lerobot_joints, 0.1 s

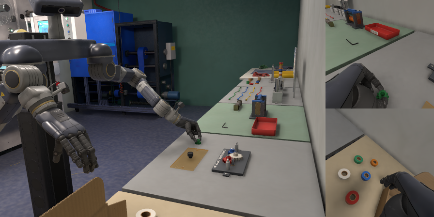R joints 86 57 -55 117 62 -97 9, 402 -376 221, 0 0 -100, 100 0 0, 96, tips 15 -12 123, 21 106 124, 4 106 125, -13 107 122, -28 104 102. L joints 84 73 -124 103 5 -51 143, 484 396 25, 52 -23 -82, -40 -92 0, 5, tips 15 -31 124, 16 -60 125, 7 -44 71, -10 -40 63, -21 -40 57. Torso joints 552. Base. Camera 871 -863 493, -40 89 -23, 91 40 -5
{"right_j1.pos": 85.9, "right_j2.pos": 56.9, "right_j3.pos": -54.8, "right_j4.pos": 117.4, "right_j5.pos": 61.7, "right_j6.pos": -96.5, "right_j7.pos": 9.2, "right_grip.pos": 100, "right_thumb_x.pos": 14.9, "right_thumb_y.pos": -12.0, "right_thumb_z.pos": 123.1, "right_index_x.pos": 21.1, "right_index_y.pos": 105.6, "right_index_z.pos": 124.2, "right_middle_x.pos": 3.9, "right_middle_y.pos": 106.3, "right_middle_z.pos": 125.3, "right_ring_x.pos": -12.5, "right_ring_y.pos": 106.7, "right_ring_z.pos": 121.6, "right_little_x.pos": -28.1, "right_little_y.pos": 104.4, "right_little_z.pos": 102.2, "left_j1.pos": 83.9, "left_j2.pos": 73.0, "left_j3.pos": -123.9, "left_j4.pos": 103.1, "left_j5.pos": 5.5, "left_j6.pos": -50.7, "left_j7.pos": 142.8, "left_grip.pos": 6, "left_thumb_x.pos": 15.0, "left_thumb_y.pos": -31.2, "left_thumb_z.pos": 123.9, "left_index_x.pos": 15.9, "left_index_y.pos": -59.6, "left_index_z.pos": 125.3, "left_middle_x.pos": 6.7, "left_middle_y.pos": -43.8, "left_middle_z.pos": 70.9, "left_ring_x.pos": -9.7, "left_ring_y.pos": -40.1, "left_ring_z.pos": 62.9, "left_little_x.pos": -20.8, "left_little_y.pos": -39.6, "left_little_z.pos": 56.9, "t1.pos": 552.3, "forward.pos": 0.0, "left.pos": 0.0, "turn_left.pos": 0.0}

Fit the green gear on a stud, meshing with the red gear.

{"right_j1.pos": 85.9, "right_j2.pos": 56.9, "right_j3.pos": -54.8, "right_j4.pos": 117.4, "right_j5.pos": 61.7, "right_j6.pos": -96.5, "right_j7.pos": 9.2, "right_grip.pos": 100, "right_thumb_x.pos": 14.9, "right_thumb_y.pos": -12.0, "right_thumb_z.pos": 123.1, "right_index_x.pos": 21.1, "right_index_y.pos": 105.6, "right_index_z.pos": 124.2, "right_middle_x.pos": 3.9, "right_middle_y.pos": 106.3, "right_middle_z.pos": 125.3, "right_ring_x.pos": -12.6, "right_ring_y.pos": 106.7, "right_ring_z.pos": 121.6, "right_little_x.pos": -28.1, "right_little_y.pos": 104.3, "right_little_z.pos": 102.2, "left_j1.pos": 83.5, "left_j2.pos": 73.2, "left_j3.pos": -123.5, "left_j4.pos": 103.3, "left_j5.pos": 6.1, "left_j6.pos": -51.1, "left_j7.pos": 142.6, "left_grip.pos": 0, "left_thumb_x.pos": 16.1, "left_thumb_y.pos": -42.1, "left_thumb_z.pos": 120.8, "left_index_x.pos": 17.4, "left_index_y.pos": -49.5, "left_index_z.pos": 121.9, "left_middle_x.pos": 6.7, "left_middle_y.pos": -43.8, "left_middle_z.pos": 68.5, "left_ring_x.pos": -9.7, "left_ring_y.pos": -40.3, "left_ring_z.pos": 60.7, "left_little_x.pos": -20.3, "left_little_y.pos": -39.6, "left_little_z.pos": 55.0, "t1.pos": 552.3, "forward.pos": 0.0, "left.pos": 0.1, "turn_left.pos": 0.0}
